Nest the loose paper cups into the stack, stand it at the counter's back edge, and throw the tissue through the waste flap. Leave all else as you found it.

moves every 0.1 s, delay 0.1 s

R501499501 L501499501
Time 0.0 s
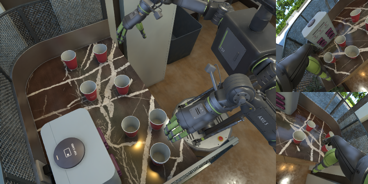C557 R492661430500600500404500472096t515488623i521606624m504606625r487607622l472604602e535649503 L538655317500600501596500529096t515512623i521394624m504394625r487393622l472396602e618651303

L499501504500498500500
L497505508500494500500
L495509512500489500500
L492512515499485500500
L491515518499483500500
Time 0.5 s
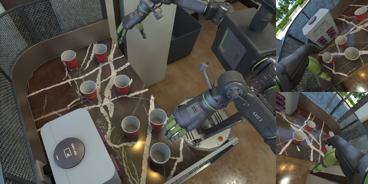C557 R492661430500600500404500472096t515488623i521606624m504606625r487607622l472604602e535649502 L536658320500600501592500540096t515512623i521394624m504394625r487393622l472396602e617651303

L491516519500483500500
L491515518500483500500
L491514517500483500500
L491515517500483500500e479496511
L491515518500483500500e481490512
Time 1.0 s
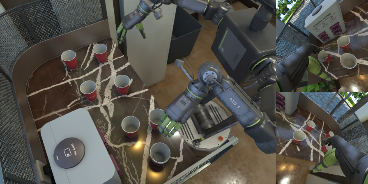C557 R492661430500600500404500472096t515488623i521606624m504606625r487607622l472604602e535649502 L530667329500600500574500567096t515512623i521394624m504394625r487393622l472396602e607651307

L491515518500483501500e481489513
L491515517500483500500e481490514
L491515517500483500500e478490517
R501499501 L491514517500483500500e479489518
L491517517500483500500e479490519
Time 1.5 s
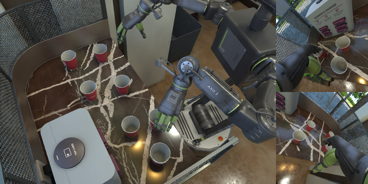C557 R492661430500600500404500472096t515488623i521606624m504606625r487607622l472604602e535649503 L524676338500600500548500588096t515512623i521394624m504394625r487393622l472396602e597646314

L491521517500483500500e479491521
L494523514500486500500e484493517
L497523508500492500500e491495510
L500516503500497500500e496498504
L501506500e498500502
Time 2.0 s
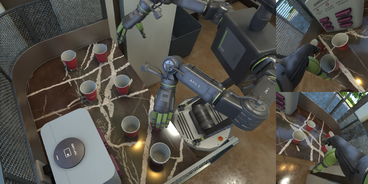C557 R492661430500600500404500472096t515488623i521606624m504606625r487607622l472604602e535649503 L520688345501600500526500597096t515512623i521394624m504394625r487393622l472396602e588642323

hold
hold
hold
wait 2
L502498500
hold
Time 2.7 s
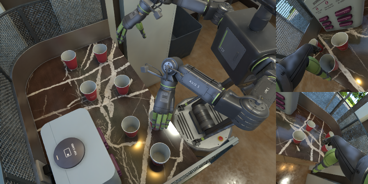C557 R492661430500600500404500472096t515488623i521606624m504606625r487607622l472604602e535649503 L520689345501600500526500597096t515512623i521394624m504394625r487393622l472396602e588641323

hold
L501501501t500499500i500501500m500501500r500501500l500501500
L502511502t500489501i500512501m500512500r500512500l500509505e499498502
L502521503i500513501l500508504e499500501
L502518502t500485501i500513501m500512500r500512500e498502501
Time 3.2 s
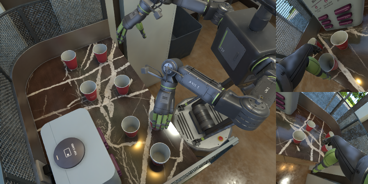C557 R492661430500600500404500472096t515488623i521606624m504606625r487607622l472604602e535649503 L521692345501600500526500597090t515506624i521402625m504400625r488400622l472400605e588641323

L501510501t500491500i500501500m500506500r500507500l501508503
L501503500t500494501i500502500m500501500r500507500
Lt500493501i500505500m500501500l500503501
Lt500496501
Lt500494500i500506500m500502500r500502500l499499500
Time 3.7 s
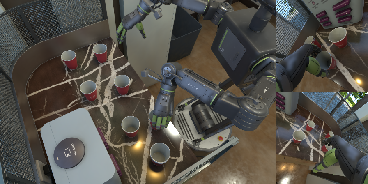C557 R492661430500600500404500472096t515488623i521606624m504606625r487607622l472604602e535649503 L521696346501600500526500597072t515495625i521409625m504408625r488412622l473413610e588642323

Lr500502500
hold
L501497500t501494500i500506501m500502500r500502500l500500499
L501488500t501494500r500502500l500501500
L501476500t501494500i499506500m500502500e503484505
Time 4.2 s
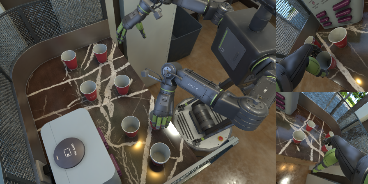C557 R492661430500600500404500472096t515488623i521606624m504606625r487607622l472604602e535649503 L521696346501600500526500597069t515494625i521410626m504410625r488414622l473413610e588642323

L501463500500499500500e505474508
L502455499e507470510
L501454492499499500500t500493500i500506500m500502500r500502500l500502500e510471509
L501457482499498500500e511480504
L501466470500497500500e511490497
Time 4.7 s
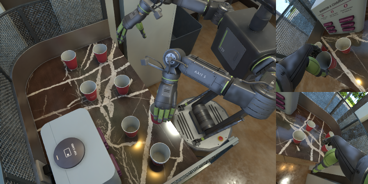C557 R492661430500600500404500472096t515488623i521606624m504606625r487607622l472604602e535649503 L521672342501600499524500597066t515493625i521412625m504412625r488417622l472415610e593627327

L501477460500497501500t501493500i500507501m500502500r500501500l500501500e512498491
L500489454500497501500e511503489
L501496453500497500500
L501499453500497500500
L501500455500497501500
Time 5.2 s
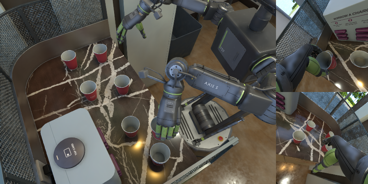C557 R492661430500600500404500472096t515488623i521606624m504606625r487607622l472604602e535649503 L520666317500600501518499598064t515493625i521413626m504413625r488417622l472416610e599628321

L501501464499497501500
L501500475
L501499488
hold
hold
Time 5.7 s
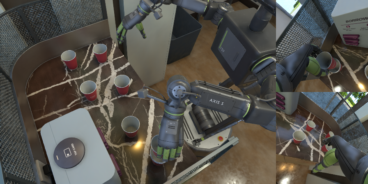C557 R492661430500600500404500472096t515488623i521606624m504606625r487607622l472604602e535649503 L521667305500600500516500599064t515492625i521414626m504414625r488417622l472416610e600631318

hold
hold
Lt500493500r500501500l500501500
hold
L501499502
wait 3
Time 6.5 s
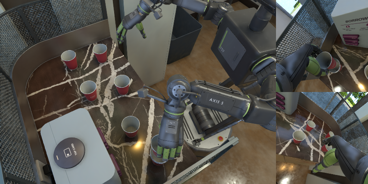C557 R492661430500600500404500472096t515488623i521606624m504606625r487607622l472604602e535649503 L521667305500600500516500599063t515491625i521414626m504414625r488418622l472417610e600631318

L501510501t500495500r500501500e498501500
L501523501500500499500
L501533501
L501537500
L501533500t501496500
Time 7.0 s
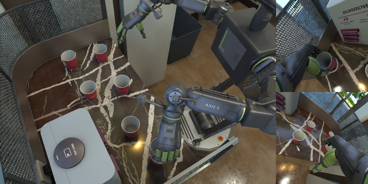C557 R492661430500600500404500472096t515488623i521606624m504606625r487607622l472604602e535649503 L520681305501600500516500599062t515491625i521414626m504414625r488419622l472417610e600635316

L502525501
L502513502
hold
hold
hold
R490504506500502500500 L500500501t500497500i500503500
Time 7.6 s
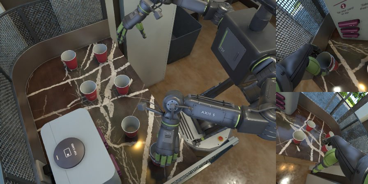C557 R492661430500600500404500472096t515488623i521606624m504606625r487607622l472604602e535649503 L521688306500600500516500599062t515491625i521414626m504414625r488419622l472417610e600639315

R478510511500505500500 L500499501t500499500i500501500
R466515516500507500500 L500489501t500501500i500499500m500499500r500499500l500499500e499493504
R459518519500508500500 L498478504t500503500i500497500m500496500r500496500l501499501
R457520520500509500500 L488478515500501500500t500505500i500495500m500494500r500494500l500495500
R457520520500509501500 L478485526500502500500t500518499i500485499m500484500r500478500l500484494
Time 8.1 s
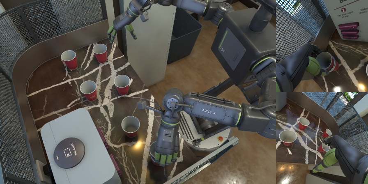C557 R478667436500600500402500481096t515488623i521606624m504606625r487607622l472604602e534652503 L520684306500600500516500599066t515493625i521412626m504413625r488418622l472415610e600636316

R456521520500509501500 L470494533500503500500t500518498m500483500r500478500l499483493
R456521520500509501500 L467500535500503500500t500513498
R457521519500509501500 L467502536500503501500i500495499l499492496e468502532
R462524518500508501500 L468503536500503501500l500496498e469504535
R476524511500505501500 L469506535500504501500e470508536
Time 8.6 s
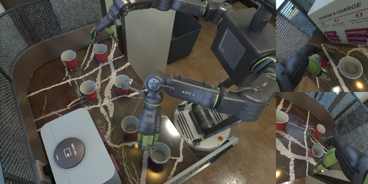C557 R453679447501600500400501498096t515488623i521606624m504606625r487607622l472604602e532655496 L503681323500600500521500598096t515512623i521396625m504394626r488394622l472398603e584635330

R490522505500503501500 L472510532
R498513501 L483514521500502500500
R501504500 L493517509
L500511501
L502504499
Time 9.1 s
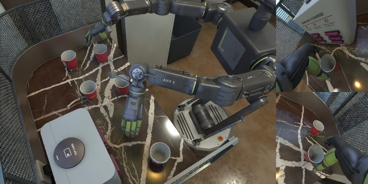C557 R445689450500600500400500503096t515488623i521606624m504606625r487607622l472604602e531659493 L491688336501600500525500597096t515512623i521394624m504394626r488394622l472396602e573640344

hold
hold
hold
hold
R502498500 L502499499
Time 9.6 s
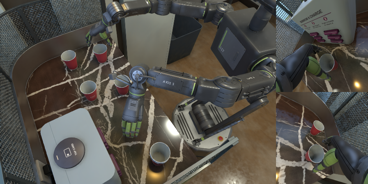C557 R446689450500600500400500503096t515488623i521606624m504606625r487607622l472604602e531659493 L491689336500600500525500597096t515512623i521394624m504394626r488394622l472396602e573641343

R503497499
hold
L502499499
hold
hold
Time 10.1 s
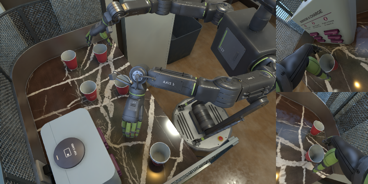C557 R446688450500600500400500503096t515488623i521606624m504606625r487607622l472604602e531659493 L491689336500600500525500597096t515512623i521394624m504394626r488394622l472396602e573641343

L503511501t500483502i500511501m500512500r500511500l500509505
L504521501
L503518500t500485501i500513501m500511500r500511500l500509504
L502509500t500496500i500510500m500511500r500511500l501509503
Lt500499500i500501500m500501500r500505500l500503501
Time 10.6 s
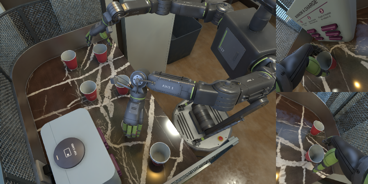C557 R446688450500600500400500503096t515488623i521606624m504606625r487607622l472604602e531659493 L491696336500600500525500597075t515496625i521407626m504406626r488406622l472406607e573644341

Lt500494501i500501501
Lt500492501l500499500
Lt500492500i500504500m500502500r500502500l500502501
Li499506500
Lt501496500
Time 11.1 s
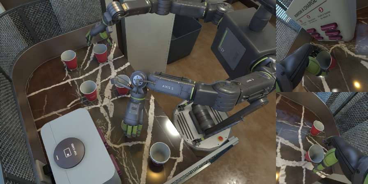C557 R446688450500600500400500503096t515488623i521606624m504606625r487607622l472604602e531658493 L491696336500600500525500597071t515493625i521407626m504408626r488411622l472409609e573644341

L501497500t501495500i499506500r500502500l500502500
L501487500i500506500
L502474500t500494500
L502461500e501484510
L503452498500499501500t500494500m500502500r500502500l500501500e501480513
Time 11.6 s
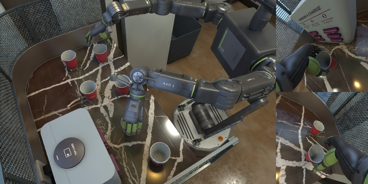C557 R446688450500600500400500503096t515488623i521606624m504606625r487607622l472604602e531659493 L491689336500600500525500597068t515493625i521410625m504410626r488413622l472412609e573642342

L508450493e504480508
L515455485500498500500t500494499i500505500l500502500e508482500
L523466475
L530477467500497500500t500493499i500506500m500503499r500502500
L534489463500497500500t501493500i500507500m500504499r500503500l500502500
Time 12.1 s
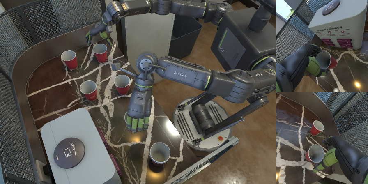C557 R446688450500600500400500503096t515488623i521606624m504606625r487607622l472604602e531658493 L498667328500600500522500597065t515491624i521410625m504411626r488415622l472414609e579631341

L535496462500497500500
L535500462500497500500t501495500i500505500m500502500e530499469
L534500464500497500500t500496500e529499473
L528500472t500497500i500503500m500501500
L520500480t500498500
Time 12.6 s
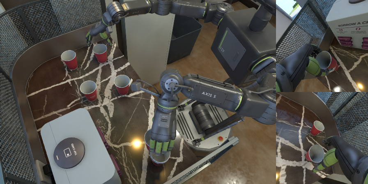C557 R446688449500600500400500503096t515488623i521606624m504606625r487607622l472604602e531658493 L518665307499600500517500599064t515491624i521412625m504413625r488418622l472416609e598629321

L510500490500499500500
L503499498t500499500i500502500m500500501
hold
hold
Lm500500499
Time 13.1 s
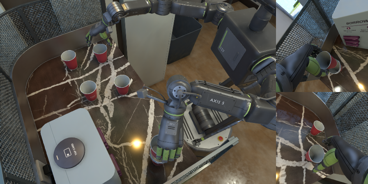C557 R446688449500600500400500503096t515488623i521606624m504606625r487607622l472604602e531659493 L520666304499600500516500599065t515492624i521412625m504413626r488418622l472416609e600630319

hold
R501505501t500511501i500489501m500488500r500488500l500491504 L502505502i500501500
R500517501 L503516504499500499500
R499521501t500513501i500487501m500488500r500489500l500493504 L503527505
R500514500t500511500i500490500m500489500r500489500l501493503 L501534503t500499500
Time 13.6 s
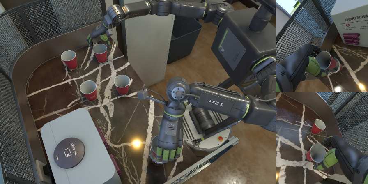C557 R446693449500600500400500503083t515498624i521595625m504596625r488596622l472596606e531660494 L521671305500600500516500599065t515492624i521412625m504412625r488418622l472416609e600631318

R501506500t500505500i500498500m500498500r500494500 L501535501e499512495
Rt500508501i500497500m500499500r500495500l501495502 L502530500
L502519500
Rt500508500i500494500m500497500r500496500l500496501 L501508501
Rt501506500i500493500
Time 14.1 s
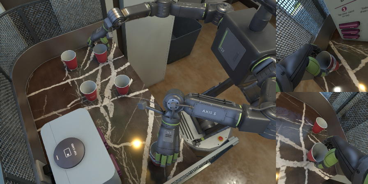C557 R446696449500600500400500503071t515505625i521591625m504591625r488588622l473590609e531662494 L521686305500600500516500599065t515492624i521412625m504412625r488418622l472416609e601637315

hold
Rt501506500i499493500m500498500l500499500
Rt500507500r500499500l500499500
hold
hold
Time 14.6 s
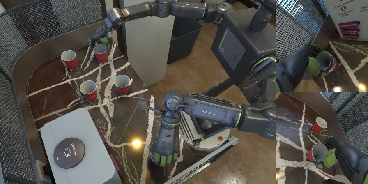C557 R445696449500600500400500503067t515506625i521589625m504588625r488584622l473586610e531662494 L521686305500600500516500599066t515493624i521412625m504412625r488418622l472416609e600637315

L501498501
Rt501507500i500493501m500498500r500498500l500499500
hold
hold
R501486501500499500500 L501500501t500499500i500501500
R501472501500498500500 L501499501t500499500i500501500
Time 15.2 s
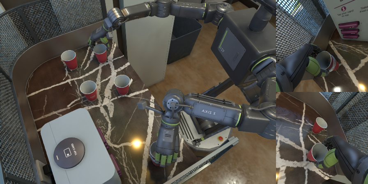C557 R445696449500600500400500503065t515507625i521588626m504587626r488582622l473585610e531662494 L520686306500600500516500599066t515493624i521412625m504412625r488418622l472416609e600637315

R502458500499497500500 L503487502t500502500i500498500m500498500r500498500l500498500
R504451499500497500500 L507476505t500505500i500495500m500495500r500495500l501498500
R507448494500496500500 L521480516500501500500t500512500i500489500m500489500r500485500l500490498
R512451487500494500500 L536492527t500519499i500484499m500483500r500478500l500483494e521493491
R520461476500493500500 L543501532501501500500t500515499i500488499e524496489
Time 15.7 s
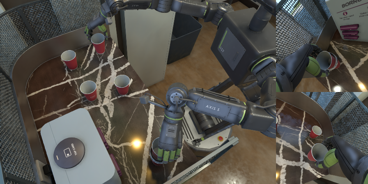C557 R446675448500600500400500498064t515508625i521587626m504586626r488582622l473585610e532651489 L524680309500600499516500599076t515498624i521406625m504407625r488412622l473412609e603635314

R526473467500492500500 L544505534r500490499e522499490
R529486462500491500500t500507500m500499500r500499500l500499500 L543507535501501500500m500498500l500497498e518501492
R531494460500491500500 L542507535501501499500l500498499e517496495
R532499460500492500500 L543508535502501499500l500498499e516491498
R532499459500492500500 L543507534502501499500e513492500
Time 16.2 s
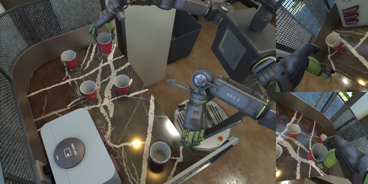C557 R460662430500600500402500482063t515508625i521587626m504586626r488582622l473584610e533645485 L547682327499600500518500598096t515513623i521394624m504394625r488394621l472397603e616633309

R532499459499492500500 L536505529501501499500e510489502
R532499459499491500500t500505500m500499500l500499500 L526504521e506489504
R532499459500491500500t500504500i500496500 L514502512e503494502
R532499459500492499500 Le500499501
R531499459500492499500t500503500
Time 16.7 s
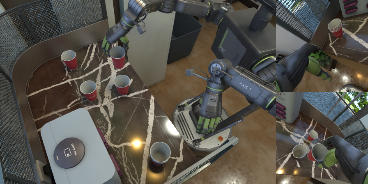C557 R477662407499600500406499467062t515509625i521587626m504586626r488582622l473583610e533645477 L563685340500600502520499598096t515513623i521394624m504394625r488393621l472396602e621628310

R530499461500492500500i500497500
R526499468499493500500t501502500
R519498478499495500500i500498500
R510498490t500501500m500501500
hold
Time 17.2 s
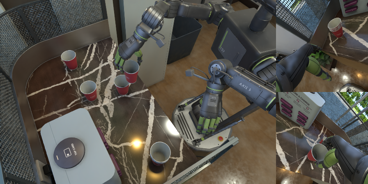C557 R492662387500600500411500455063t515508625i521587626m504585626r488582622l473583610e535644466 L563685340500600502520498598096t515513623i521394624m504394625r488393621l472396602e621628310

hold
Rt500503500
Rt500505500i500496500m500499500
Rt501506500
R501499502
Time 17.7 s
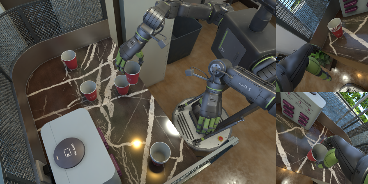C557 R492662387500600500411500454064t515508624i521587626m504586626r488582622l473583610e535644466 L563685340500600502520498598096t515513623i521394624m504394625r488393621l472396602e621628310

R500499503t501505500r500499500
Rt500503500i500497500
Rt500502500i500498500
hold
Rt500501500
Ri500498500 B501500503
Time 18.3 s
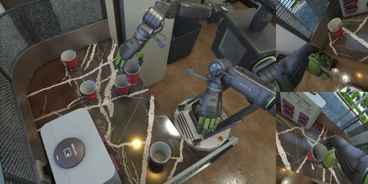C557 R492662387500600500411500454063t515508624i521587626m504586626r488581622l473583610e535644466 L563685340500600502520498598096t515513623i521394624m504394625r488393621l472396602e621628310

B503500511
B507499525
Rm500501500 B511498539
B515498551
Rt500501500 B517499559
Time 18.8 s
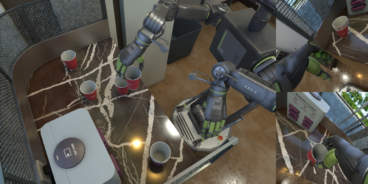C557 R493662377500600500414500448064t515507624i521587626m504585626r488581622l473583610e531644458 L567685335500600502513498599096t515513623i521394624m504394625r488393621l472396602e627628309

Rt500502500 B519499567
Rt500504500i500497500m500499500 B521498572
Rt501505500 B521498574
B521499572
Rt501504500 B520499568
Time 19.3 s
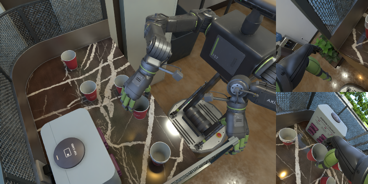C557 R501662339500600500430500428064t515507624i521587626m504586626r488581622l473583610e517644428 L584685318500600502487498599096t515513623i521394624m504394625r488393621l472396602e648628308

Rt500502500 B518498563
Ri500498500 B515498554
B512499543
Rt500502500 B509499530
B505499517
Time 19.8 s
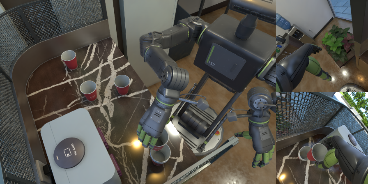C557 R517662310500600500448500415064t515507624i521587625m504586626r488581622l473583610e512644400 L602685307499600502465498594096t515513623i521394624m504394625r488393621l472396602e667628312

Rt500501500
hold
hold
hold
Rm500501500
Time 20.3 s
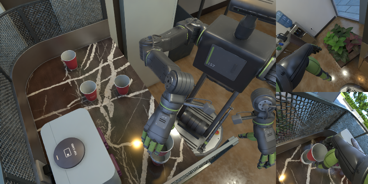C557 R519662307500600500451500413065t515506624i521587625m504585626r488581622l473583610e512644396 L604685306499600502463498593096t515513623i521394624m504394625r488393621l472396602e669628313

hold
hold
hold
hold
hold
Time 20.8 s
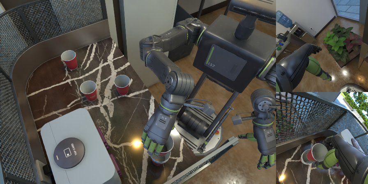C557 R519662306500600500451500413065t515506624i521587625m504586626r488581622l473583610e512644396 L604685306499600502463498593096t515513623i521394624m504394625r488393621l472396602e669628313

hold
hold
hold
hold
hold
